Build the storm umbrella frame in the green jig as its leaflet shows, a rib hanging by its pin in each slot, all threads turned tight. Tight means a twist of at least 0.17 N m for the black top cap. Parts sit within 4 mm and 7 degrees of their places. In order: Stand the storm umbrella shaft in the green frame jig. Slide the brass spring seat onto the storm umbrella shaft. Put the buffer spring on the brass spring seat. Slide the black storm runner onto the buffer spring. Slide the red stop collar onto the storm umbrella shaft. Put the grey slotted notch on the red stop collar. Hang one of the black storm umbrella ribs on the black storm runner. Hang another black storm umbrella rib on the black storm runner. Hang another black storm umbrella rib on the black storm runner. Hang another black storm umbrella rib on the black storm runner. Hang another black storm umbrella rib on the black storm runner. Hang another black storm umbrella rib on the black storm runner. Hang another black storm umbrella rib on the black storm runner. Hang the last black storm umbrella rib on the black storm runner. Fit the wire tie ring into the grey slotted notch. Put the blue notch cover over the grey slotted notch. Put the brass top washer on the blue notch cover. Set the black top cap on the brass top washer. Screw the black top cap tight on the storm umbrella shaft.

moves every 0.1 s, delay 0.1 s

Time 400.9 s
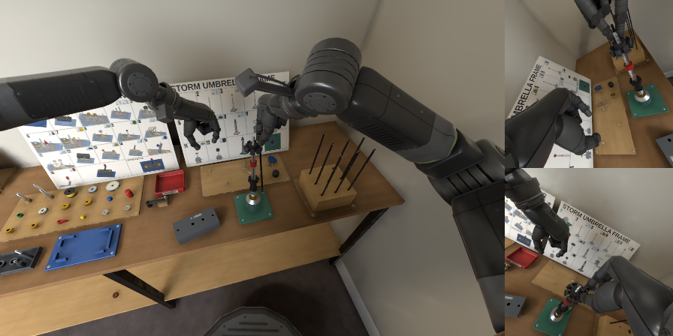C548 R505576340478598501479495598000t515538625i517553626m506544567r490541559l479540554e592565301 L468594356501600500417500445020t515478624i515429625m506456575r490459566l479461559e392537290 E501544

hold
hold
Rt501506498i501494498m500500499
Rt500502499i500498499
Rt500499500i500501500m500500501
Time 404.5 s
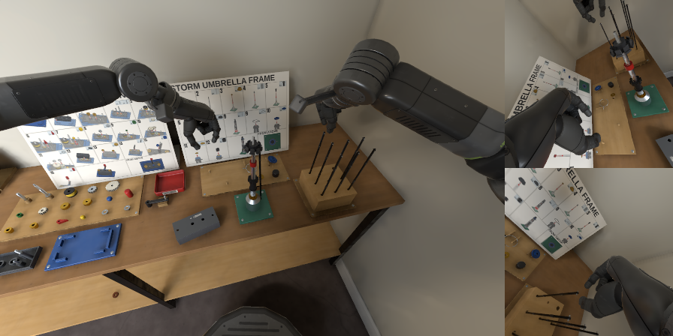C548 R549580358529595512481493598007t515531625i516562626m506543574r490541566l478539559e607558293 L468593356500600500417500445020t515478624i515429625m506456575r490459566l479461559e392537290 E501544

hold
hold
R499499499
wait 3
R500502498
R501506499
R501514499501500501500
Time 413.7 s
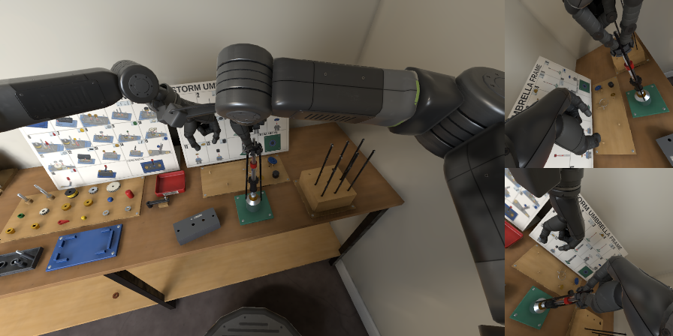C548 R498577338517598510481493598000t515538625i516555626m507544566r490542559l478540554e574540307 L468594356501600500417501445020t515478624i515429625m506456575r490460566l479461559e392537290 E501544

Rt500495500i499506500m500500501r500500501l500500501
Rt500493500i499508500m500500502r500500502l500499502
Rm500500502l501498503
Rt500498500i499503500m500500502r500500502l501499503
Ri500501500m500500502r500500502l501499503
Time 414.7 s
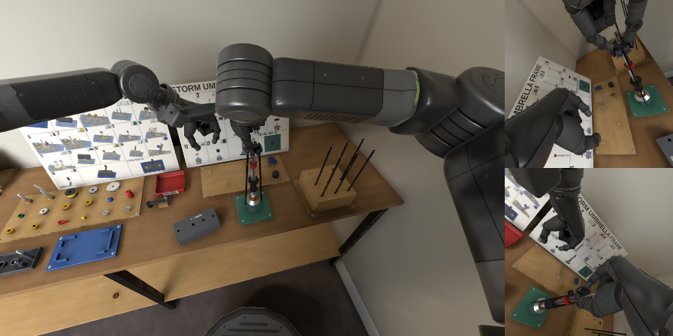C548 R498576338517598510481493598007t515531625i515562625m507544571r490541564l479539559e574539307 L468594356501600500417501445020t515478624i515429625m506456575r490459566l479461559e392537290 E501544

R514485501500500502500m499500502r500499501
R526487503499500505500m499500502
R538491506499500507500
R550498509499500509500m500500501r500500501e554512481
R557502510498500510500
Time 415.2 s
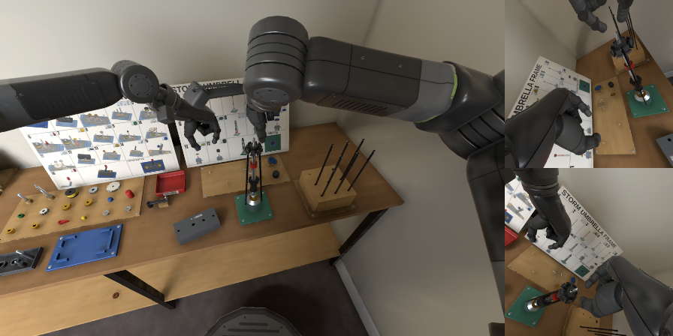C548 R512571340508599509481493598007t515531625i515563625m506543574r490540566l479539559e590541302 L469594356501600500417501445020t515478624i515429625m506456575r490460566l479461559e392537290 E501544

R560505510498500510500
R560505510498500511500
R560506510498501511500
R560506511498501511500e546517457
R560506511499500511500e540514456
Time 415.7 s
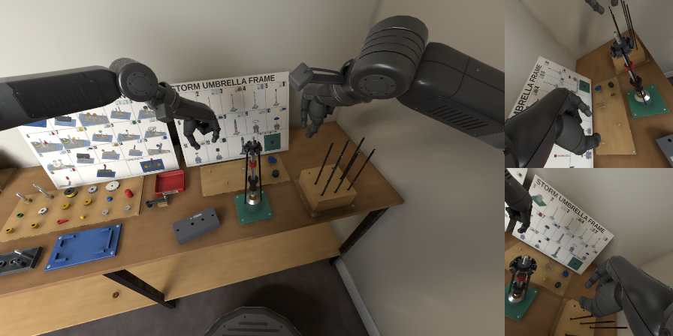C548 R537573345492600505483493598007t515531625i515563625m506543574r490540566l479539559e617551283 L468593356500600500417501445020t515478624i515429625m506456575r490459566l479461559e392537290 E501544

R560506511499500511500e534513457
R559507510498500510500e527511461
R556507510498500510500e521508465
R548509509499500509500
R538509507499500507500
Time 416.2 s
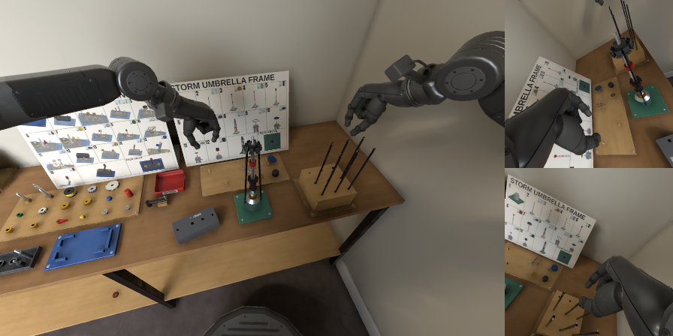C548 R566577351474596502484493599007t515531625i515563625m506543574r490540566l479539559e630556265 L468593356500600500417500445020t515478624i515429625m506456575r490459566l479461559e392537290 E501544

R523508504500500504500
R512506502500501502500
R504504500
R501501499500500500500
hold
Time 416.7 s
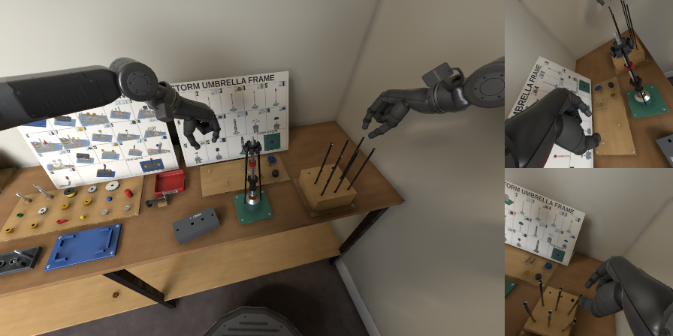C548 R575580353468595502485493599007t515531625i515563625m506543574r490540566l479539559e631557261 L468593356500600500417500445020t515478624i515429625m506456575r490460566l479461559e392537290 E501544

hold
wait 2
R498498499
R497498499
R497498499
hold
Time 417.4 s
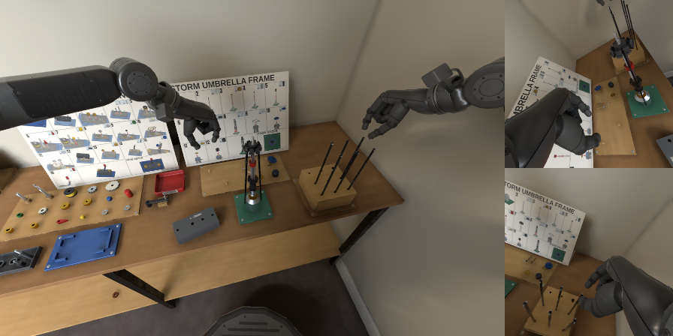C548 R574580353468595502485493599007t515531625i515563625m506543574r490540566l479539559e631557262 L468593356500600500417500445020t515478624i515429625m506456575r490459566l479461559e392537290 E501544

hold
R499502499
R499506499
R500515499
R500521500
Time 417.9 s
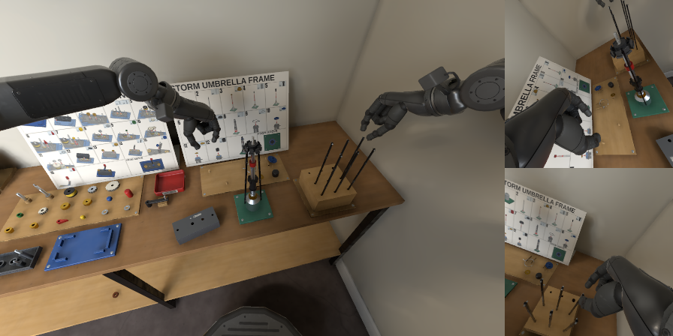C548 R574585353468595502485493599007t515531625i515563625m506543574r490540566l479539559e631558261 L468593356500600500417500445020t515478624i515429625m506456575r490459566l479461559e392537290 E501544

R500520501
R499514501
R499507500
hold
hold
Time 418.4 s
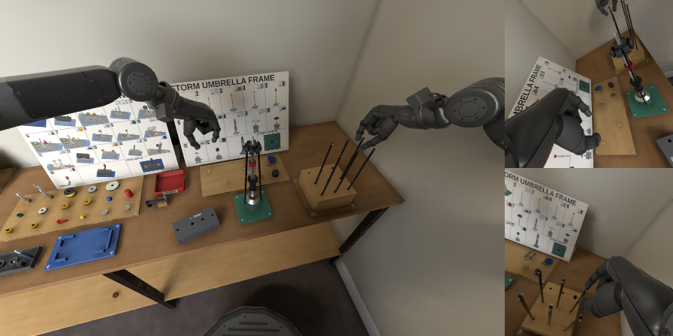C548 R574590353468595502485493599007t515531625i515563625m506543574r490540566l479539559e631560261 L468593356500600500417500445020t515478624i515429625m506456575r490460566l479461559e392537290 E501544

Rt500504499i500498500
Rt500507499i500496500
Rt500506500
Rt500504500i500496500
Rt500503500i500496500
Rt500504500i500496500
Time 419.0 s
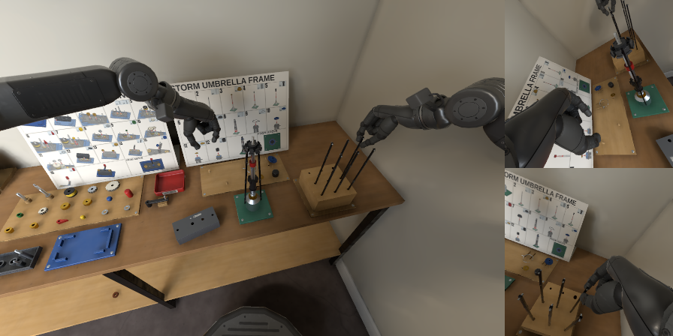C548 R574590353468595502485493599000t515538624i516557625m506543574r490540566l479539559e631560261 L468593356500600500417500445020t515478624i515429625m506456575r490460566l479461559e392537290 E501544

Rt500504500i500495500
Rt500504500i500495500
Rt500502499i500497499
Rt501505498i501495498m500500497r500500497l500501498
Rl501500497
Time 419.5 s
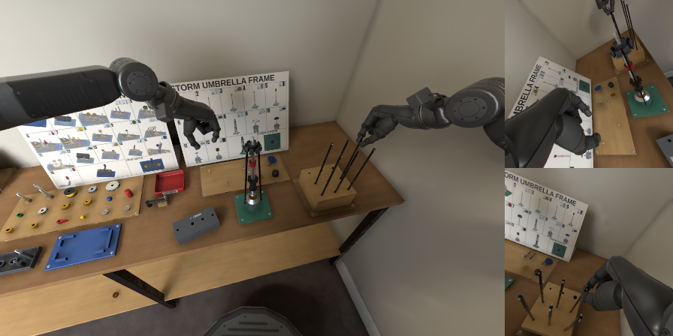C548 R574590353468595502485493599000t515540624i516555626m506543573r490541565l479539558e631560261 L468593356500600500417500445020t515478624i515429625m506456575r490460566l479461559e392537290 E501544

Rt501508498i501493498m500500497r500500497
Rm500500497r500500497l501500498
Rm500500497r500500497l500501498
hold
Rm500500497r500501498l500501498
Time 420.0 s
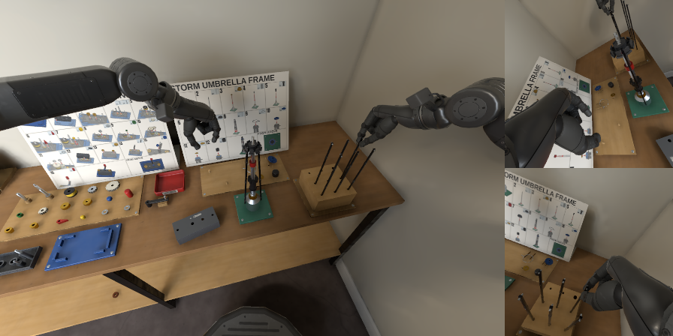C548 R574590353468595502485493599000t515541625i516555626m506544568r490540561l479540555e631560261 L468593356500600500417500445020t515478624i515429625m506456575r490459566l479461559e392537290 E501544

R499495499
R499490499
R499480499
R500469499
R499463500
R499462502500499499500e496487510
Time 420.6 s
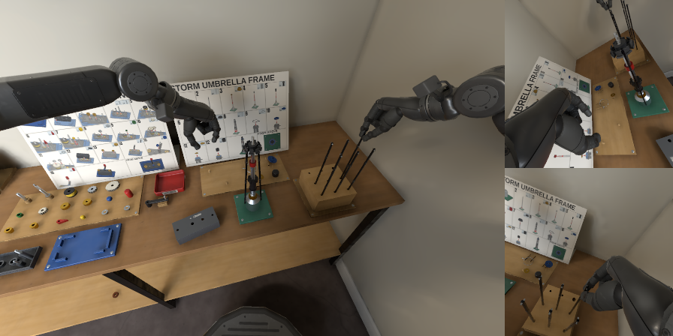C548 R574581353468595502485493599000t515541625i516555626m506544566r490541560l479540554e631557262 L468593356500600500417500445020t515478624i515429625m506456575r490459566l479461559e392537290 E501544

R496469506500497499500
R492479513500495499500
R484490516500491499500
R473497516501488499500
R462500509502486499500
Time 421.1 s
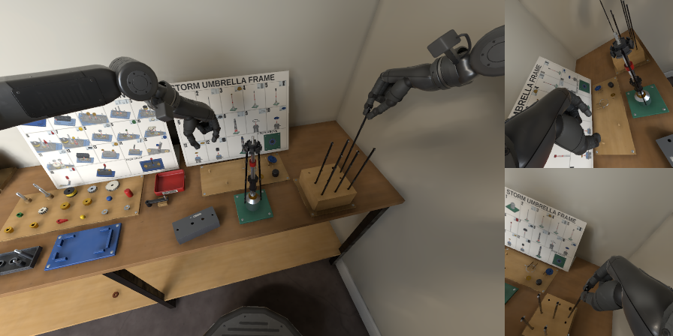C548 R570571359470595499476493597000t515541625i516555626m506544566r490541560l479540554e625554273 L468593356500600500417500445020t515478624i515429625m506456575r490459566l479461559e392537290 E501544

R453502499502485498500
R448502491502484498500
R445502488502484498500
R443502487501484499500e481499521
R443502487501484498500
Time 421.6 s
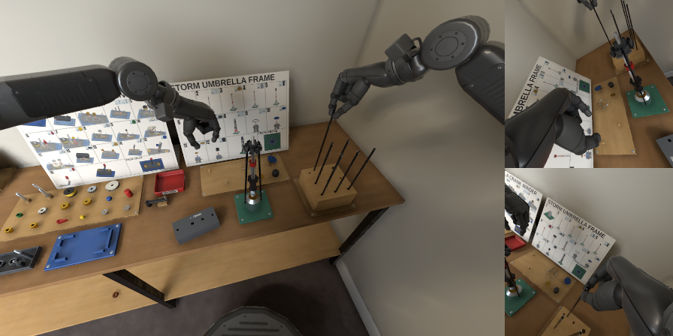C548 R546572357473596494451492587000t515541625i516555626m506544566r490541560l479540554e616555284 L468593356500600500417500445020t515478624i515429625m506456575r490459566l479461559e392536290 E501544

R444502486501484498500
R445503486502484499500
R446503486502484499500
R449503486501485499500
R457503486501487499500e476499517
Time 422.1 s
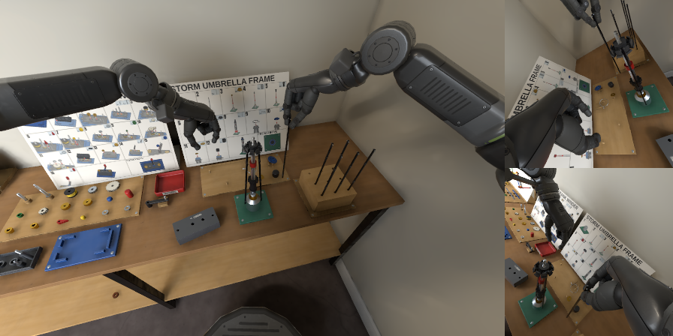C548 R516575350479597489427492568000t515541625i516555626m506544566r490541560l479540554e603556295 L468594356500600500417500445020t515478624i515429625m506456575r490459566l479461559e392537290 E501544

R466504486501490499500
R477503488501493499500
R487502491500495500500
R494500495
hold
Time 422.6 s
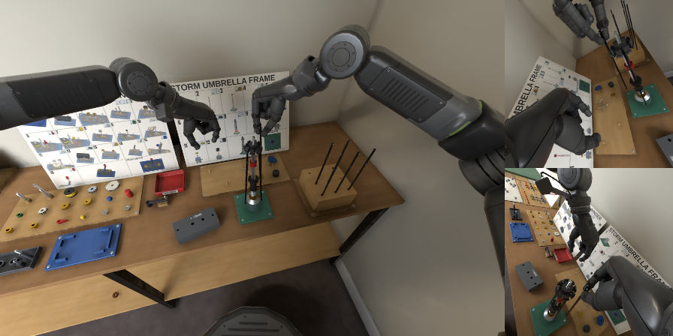C548 R506576345482598487419493559000t515541625i516555626m506544566r490541560l479540554e597556299 L468593356501600500417501445020t515478624i515429625m506456575r490460566l479461559e392537290 E501544

R500499498
hold
R501499499
hold
R500499498501500500500
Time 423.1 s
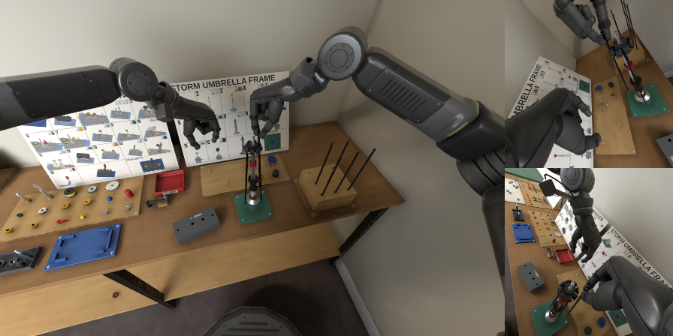C548 R505576345482597487419492558000t515541625i516555626m506544566r490541560l479540554e597556299 L468593356500600500417500445020t515478624i515429625m506456575r490459566l479461559e392537290 E501544

R500499497
R499499496501500499500
R499499495
R498498495
R500499496
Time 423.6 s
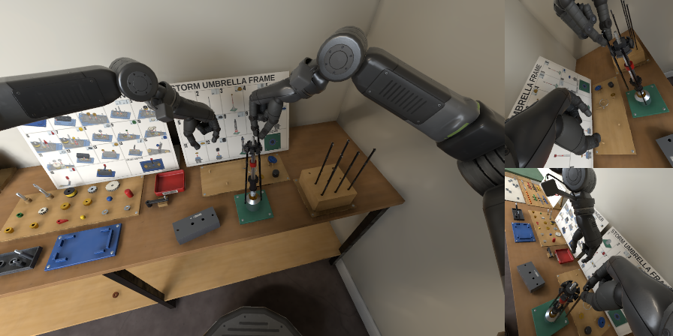C548 R505576344482598488419492558000t515541625i516555626m506544566r490541560l479540554e597556299 L468593356500600500417500445020t515478624i515429625m506456575r490459566l479461559e392537290 E501544

R501499496
hold
R501498497
R501498497
R500499497
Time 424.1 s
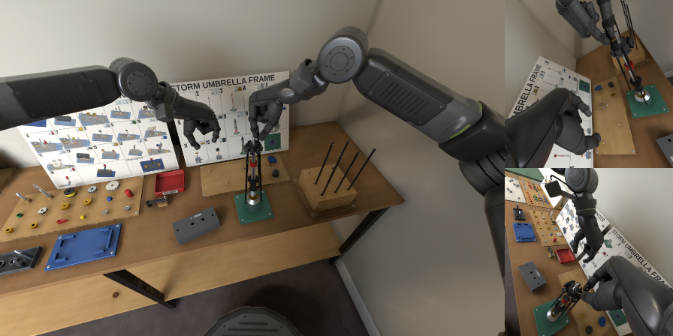C548 R505576343482598488419492558000t515541625i516555626m506544566r490541560l479540554e598556298 L468593356500600500417500445020t515478624i515429625m506456575r490459566l479461559e392537290 E501544

R499499497
R498499497
R497499497
hold
hold
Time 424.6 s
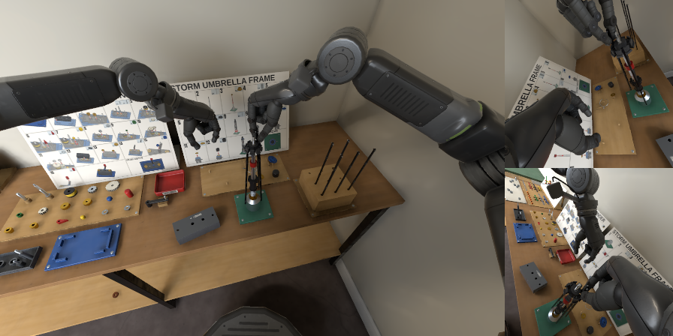C548 R504576342482598488419492558000t515541625i516555626m506544566r490541560l479540554e598556299 L468593356500600500417500445020t515478624i515429625m506456575r490459566l479461559e392537290 E501544

hold
hold
hold
R502499499
hold
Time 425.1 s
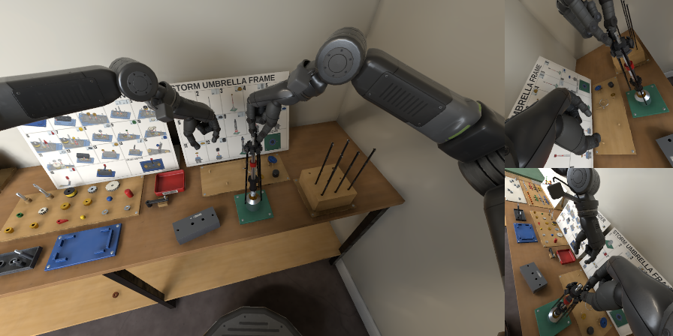C548 R504576342482598488419492558000t515541625i516555626m506544566r490541560l479540554e598556299 L468593356500600500417500445020t515478624i515429625m506456575r490460566l479461559e392537290 E501544

R502499499
hold
hold
hold
hold
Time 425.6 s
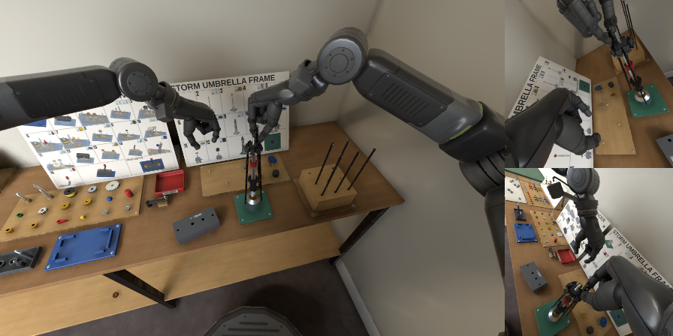C548 R504576342482598488419492558000t515541625i516555626m506544566r490541560l479540554e598556298 L468593356500600500417500445020t515478624i515429625m506456575r490460566l479461559e392537290 E501544

R500499498
hold
R500499498
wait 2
Rt500503499i500496499
Rt499500500i500499500
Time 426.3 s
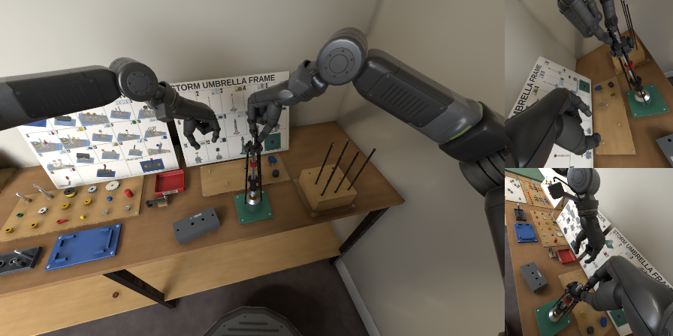C548 R504576341482598488419492558000t515541625i516555626m506544566r490541560l479540554e598556298 L468593356500600500417500445020t515478624i515429625m506456575r490460566l479461559e392537290 E501544

Rt500499500i500501500
Rt500498500i500502500
Rt501498500i500502500
Rt500497500i499503500
Rt500493500i499507500m500500502r500500502l500500502
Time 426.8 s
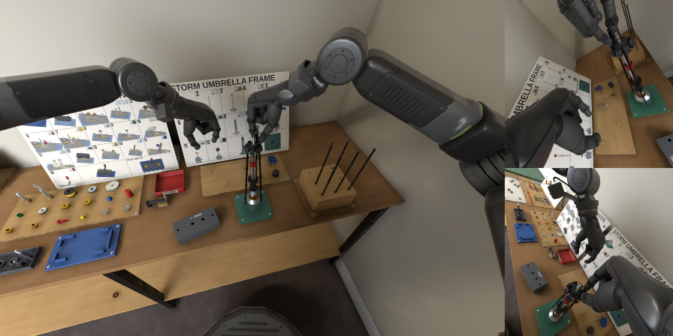C548 R504576341482598488419492558000t515538625i516557626m506544566r490541560l479540554e598556298 L468593356500600500417500445020t515478624i515429625m506456575r490459566l479461559e392537290 E501544

Ri499505499
Rm500500502
Rm500500502r500500502l500500502
Rm500500502
Rm500500502r500500502
